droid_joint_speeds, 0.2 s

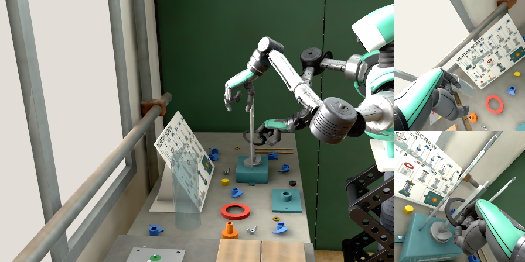R joints 106 37 -127 129 19 -96 125, 478 -135 150, 43 -15 -89, 85 -29 45, 0, tips 18 35 106, 19 56 108, 6 44 66, -10 42 59, -21 40 54. L joints 98 55 -61 110 -110 94 -131, 520 203 394, 0 0 -100, -100 0 0, 27, tips 15 -18 124, 15 -76 125, 6 -43 74, -10 -40 66, -21 -39 60. Torso joints 241. Base. Camera 284 1599 795, 25 -91 -32, -97 -25 -5

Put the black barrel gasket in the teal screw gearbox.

[-0.40, -0.20, -0.16, -0.34, -0.31, 0.03, 0.24, 1.00, 0.000, 0.000, 0.000, 0.000, 0.000, 0.000, 0.000, 0.000, 0.000, 0.000, 0.000, 0.000, 0.000, 0.000, 0.000, 0.00, 0.00, 0.00, 0.01, 0.00, 0.00, 0.00, 0.71, 0.000, 0.000, 0.000, 0.000, 0.000, 0.000, 0.000, 0.000, 0.000, 0.000, 0.000, 0.000, 0.000, 0.000, 0.000, 0.002, 0.000, 0.000, 0.00]
